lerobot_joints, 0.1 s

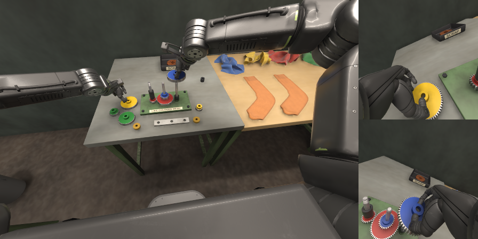R joints 120 31 -115 103 75 -56 95, 578 -59 159, 5 29 -96, 98 -18 0, 12, tips 15 22 91, 15 55 93, 5 38 53, -8 35 47, -18 35 43. L joints 110 48 -124 103 63 -41 87, 596 186 47, 5 -29 -96, -99 -17 0, 23, tips 14 -15 90, 13 -64 91, 6 -36 62, -8 -34 55, -18 -33 50. Torso joints 612. Base. Camera 128 -10 453, 59 -8 -80, -14 -99 0
{"right_j1.pos": 120.4, "right_j2.pos": 31.3, "right_j3.pos": -115.4, "right_j4.pos": 103.1, "right_j5.pos": 75.5, "right_j6.pos": -56.1, "right_j7.pos": 95.1, "right_grip.pos": 15, "right_thumb_x.pos": 14.7, "right_thumb_y.pos": 22.2, "right_thumb_z.pos": 91.3, "right_index_x.pos": 15.3, "right_index_y.pos": 55.3, "right_index_z.pos": 92.7, "right_middle_x.pos": 5.3, "right_middle_y.pos": 38.2, "right_middle_z.pos": 52.6, "right_ring_x.pos": -8.2, "right_ring_y.pos": 35.1, "right_ring_z.pos": 47.4, "right_little_x.pos": -18.3, "right_little_y.pos": 34.7, "right_little_z.pos": 42.8, "left_j1.pos": 110.4, "left_j2.pos": 47.7, "left_j3.pos": -124.2, "left_j4.pos": 102.8, "left_j5.pos": 63.1, "left_j6.pos": -41.2, "left_j7.pos": 86.8, "left_grip.pos": 28, "left_thumb_x.pos": 13.7, "left_thumb_y.pos": -15.0, "left_thumb_z.pos": 90.4, "left_index_x.pos": 13.4, "left_index_y.pos": -63.9, "left_index_z.pos": 91.2, "left_middle_x.pos": 5.6, "left_middle_y.pos": -36.4, "left_middle_z.pos": 61.9, "left_ring_x.pos": -8.2, "left_ring_y.pos": -33.7, "left_ring_z.pos": 55.3, "left_little_x.pos": -17.7, "left_little_y.pos": -32.9, "left_little_z.pos": 49.9, "t1.pos": 611.8, "forward.pos": 0.0, "left.pos": 0.0, "turn_left.pos": 0.0}

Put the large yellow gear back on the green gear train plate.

{"right_j1.pos": 119.7, "right_j2.pos": 31.5, "right_j3.pos": -115.8, "right_j4.pos": 103.7, "right_j5.pos": 74.1, "right_j6.pos": -55.8, "right_j7.pos": 96.2, "right_grip.pos": 0, "right_thumb_x.pos": 16.5, "right_thumb_y.pos": 42.3, "right_thumb_z.pos": 80.0, "right_index_x.pos": 18.5, "right_index_y.pos": 34.6, "right_index_z.pos": 79.0, "right_middle_x.pos": 5.4, "right_middle_y.pos": 37.7, "right_middle_z.pos": 53.0, "right_ring_x.pos": -8.3, "right_ring_y.pos": 34.8, "right_ring_z.pos": 47.6, "right_little_x.pos": -18.0, "right_little_y.pos": 34.7, "right_little_z.pos": 42.8, "left_j1.pos": 107.9, "left_j2.pos": 47.3, "left_j3.pos": -124.3, "left_j4.pos": 102.1, "left_j5.pos": 60.2, "left_j6.pos": -40.1, "left_j7.pos": 88.6, "left_grip.pos": 28, "left_thumb_x.pos": 13.5, "left_thumb_y.pos": -14.6, "left_thumb_z.pos": 91.0, "left_index_x.pos": 13.3, "left_index_y.pos": -63.7, "left_index_z.pos": 91.1, "left_middle_x.pos": 5.6, "left_middle_y.pos": -37.1, "left_middle_z.pos": 61.4, "left_ring_x.pos": -8.4, "left_ring_y.pos": -33.7, "left_ring_z.pos": 54.8, "left_little_x.pos": -17.9, "left_little_y.pos": -33.1, "left_little_z.pos": 49.3, "t1.pos": 611.9, "forward.pos": 0.1, "left.pos": 0.0, "turn_left.pos": 0.0}
